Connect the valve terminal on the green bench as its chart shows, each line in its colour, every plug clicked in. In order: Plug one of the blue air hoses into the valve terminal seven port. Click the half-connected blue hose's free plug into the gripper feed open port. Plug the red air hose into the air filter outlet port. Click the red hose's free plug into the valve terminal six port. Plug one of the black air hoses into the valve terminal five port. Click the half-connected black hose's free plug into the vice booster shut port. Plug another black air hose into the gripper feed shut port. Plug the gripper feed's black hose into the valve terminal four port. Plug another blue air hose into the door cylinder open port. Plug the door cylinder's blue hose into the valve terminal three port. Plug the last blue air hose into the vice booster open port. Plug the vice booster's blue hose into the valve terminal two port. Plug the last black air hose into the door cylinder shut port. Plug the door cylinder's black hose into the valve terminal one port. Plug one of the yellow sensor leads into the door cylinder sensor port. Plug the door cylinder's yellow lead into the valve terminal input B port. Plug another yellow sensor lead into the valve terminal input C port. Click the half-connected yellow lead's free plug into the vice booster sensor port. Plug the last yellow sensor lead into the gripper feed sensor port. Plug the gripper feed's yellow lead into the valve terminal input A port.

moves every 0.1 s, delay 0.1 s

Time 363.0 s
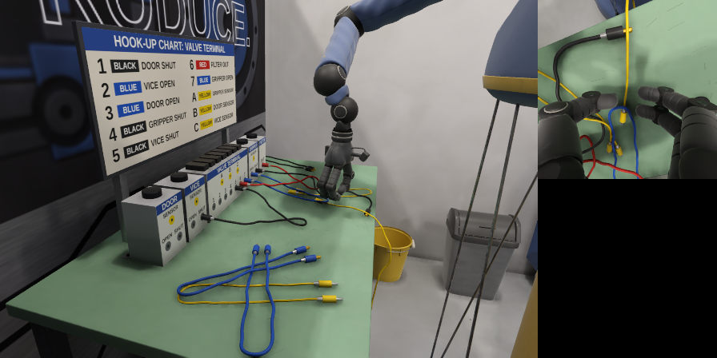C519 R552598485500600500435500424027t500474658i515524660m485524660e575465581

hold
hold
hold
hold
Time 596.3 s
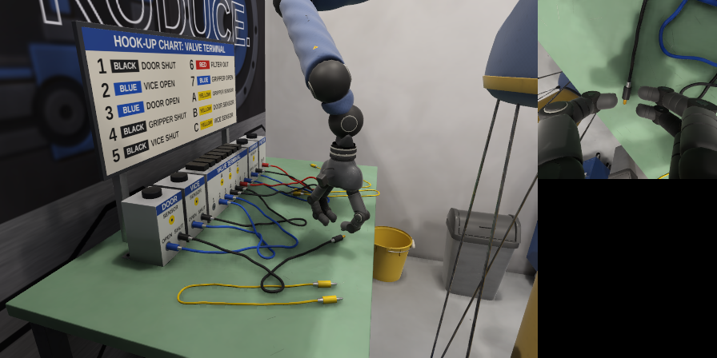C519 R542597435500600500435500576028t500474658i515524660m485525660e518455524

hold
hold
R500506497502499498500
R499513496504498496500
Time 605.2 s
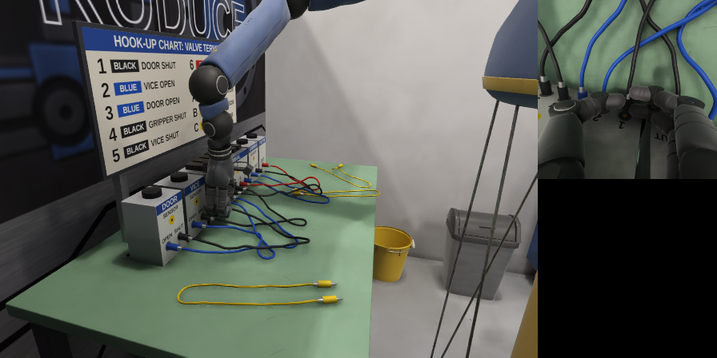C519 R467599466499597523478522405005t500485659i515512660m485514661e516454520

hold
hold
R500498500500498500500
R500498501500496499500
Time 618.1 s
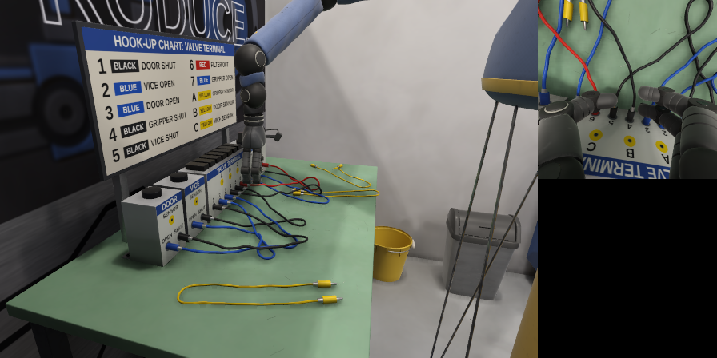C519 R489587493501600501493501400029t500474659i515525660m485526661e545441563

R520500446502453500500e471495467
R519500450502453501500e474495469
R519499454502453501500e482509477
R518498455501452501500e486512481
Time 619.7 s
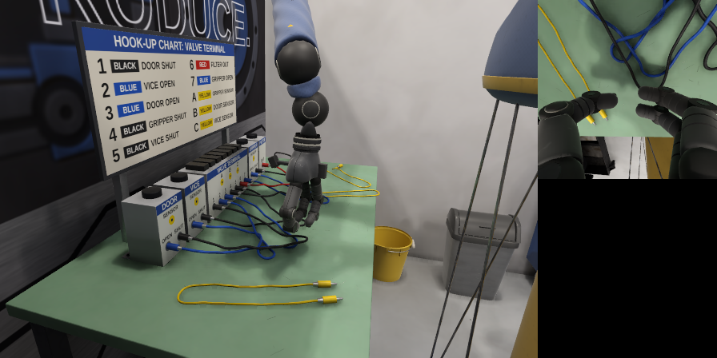C519 R517588414494599488540513591028t500474659i515525660m485524660e512443515

R519505448498464500500
R516512461498476500500
R511517474499486500500
R506518487499494500500
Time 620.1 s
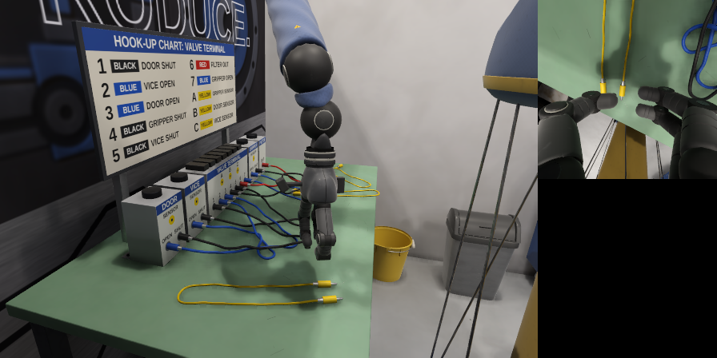C519 R524591394501599485489515598028t500474659i515525660m485524660e506446496

R503514495e500510495
R501507500e501506500
R500501499e500500502
R501499499e501502502
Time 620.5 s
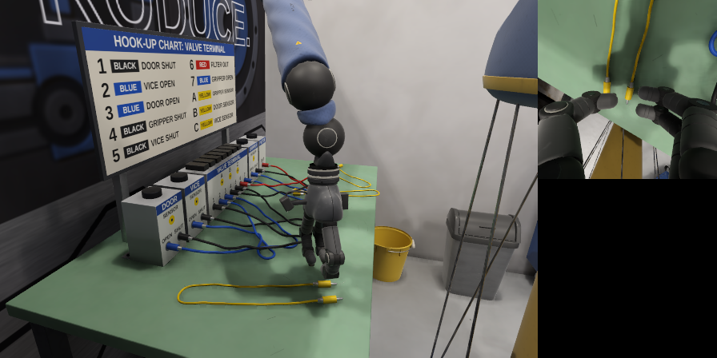C519 R526597391502599484483516597028t500474659i515525660m485524660e506450491

hold
hold
hold
hold
R501499500
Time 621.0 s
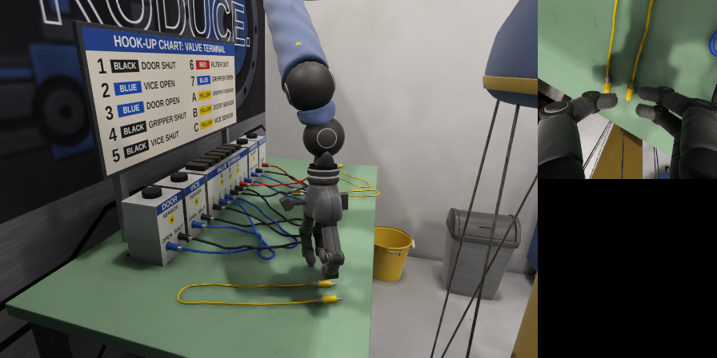C519 R526597390502599484484516597028t500474659i515525660m485524660e506451491

hold
R501499500
hold
hold
R500506498501499498500
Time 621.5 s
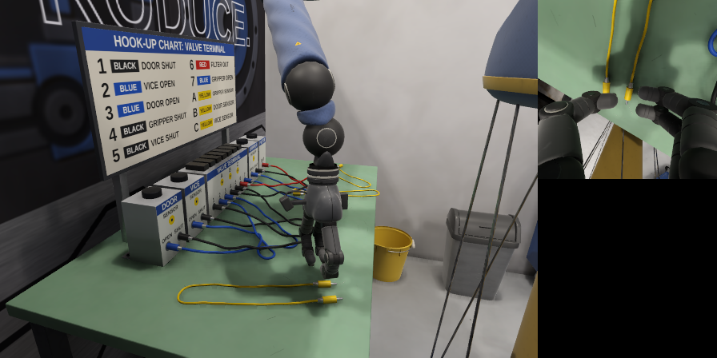C519 R526597391502599484484516597028t500474659i515525660m485524660e506451492

R500513497501499497500
R500518497
R500518498500500499500
R501516499
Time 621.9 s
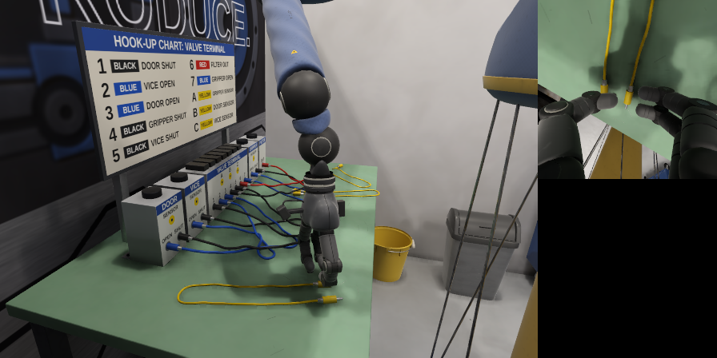C519 R525601390505599485483516597028t500474659i515525660m485524660e506454490

R501511500
R502505500
Ri500500501
hold
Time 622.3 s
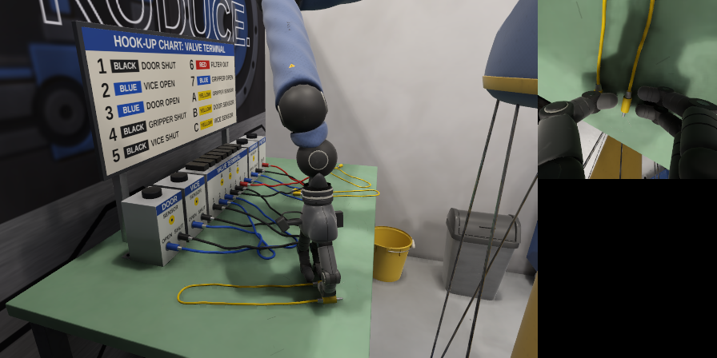C519 R525607390506599485483516597027t500474659i515524659m485524660e506458490

hold
Rt500504500i500497502m500497501
Rt500505500i500496501m500496501
Rm500496500
Rt500504500i500496501m500495500
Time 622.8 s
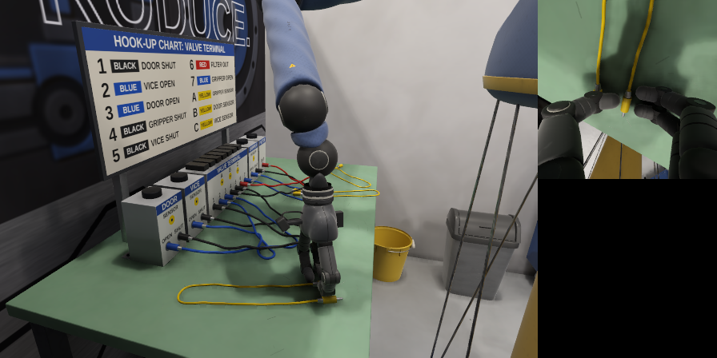C519 R525607390506599485483516597022t500477659i515522659m485522660e506458489

Rt500503500i500496501m500495500
Rt500503500i500496501
Rt500503500i500496501m500495500
Rt500504500i500496501m500495500
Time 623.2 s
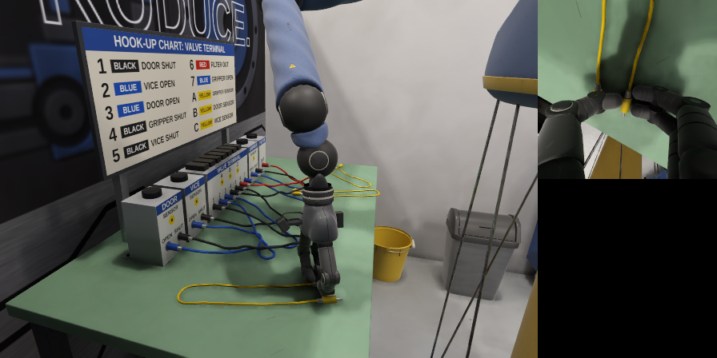C519 R525607390506599485483516597012t500482659i515516659m485516660e506458489

Rt500504500i500496501m500495500
Rt500500499i500501500m500500501
Rt500507495i500495497m500495497
Rt500515489i500489493m500488492
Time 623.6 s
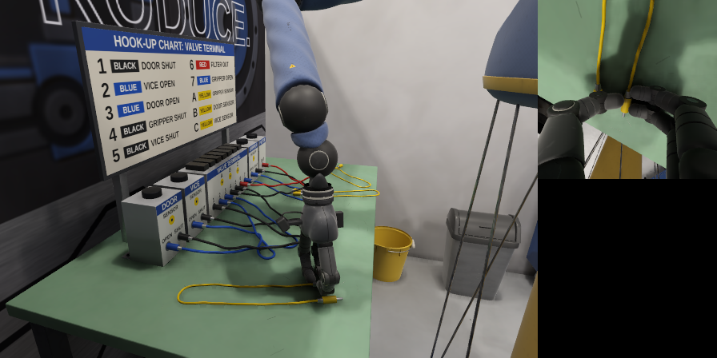C519 R525607390506599485483516597007t500483659i515513660m485513660e506458490

R501499499t500520486i500484490m500483489
R501495499t500520487i500484491m500483490
R501489499
R501479499t500520487i500484492
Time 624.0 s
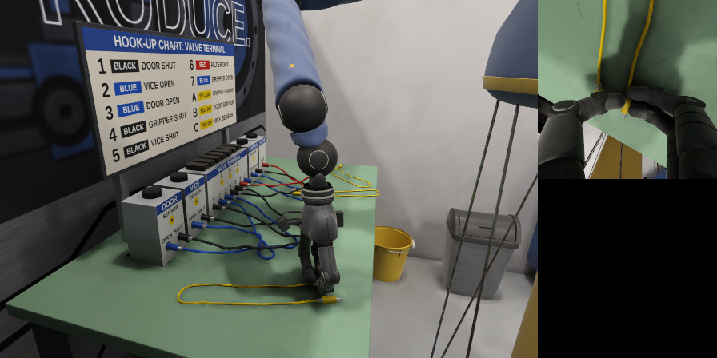C519 R525607390506599485483516597004t500485658i515512658m485512659e506458490

R501470499m500482490e498478503
R500468499t500520486
R501472498
R501484499
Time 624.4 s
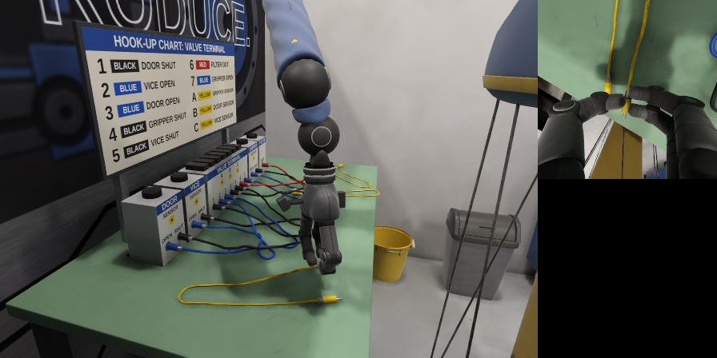C519 R525595390506599485483516597003t500486658i515511659m485512660e505450491

R501493499
hold
hold
R506498506501501500500
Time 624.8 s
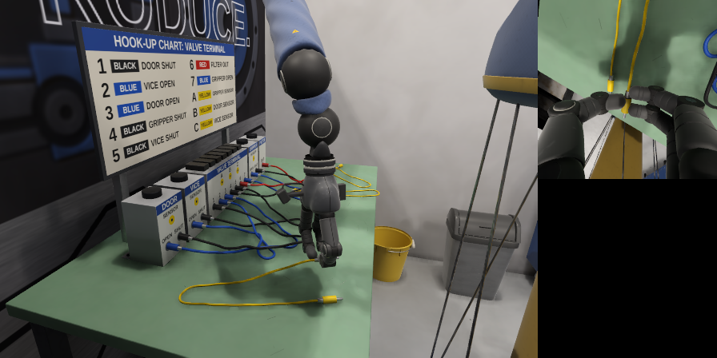C519 R525593390506599485483516597003t500486658i515511659m485512660e505447492

R512496514501505500500
R515499517504517501500
R515505517507529501500e500509500
R514512515509537501500e499516490
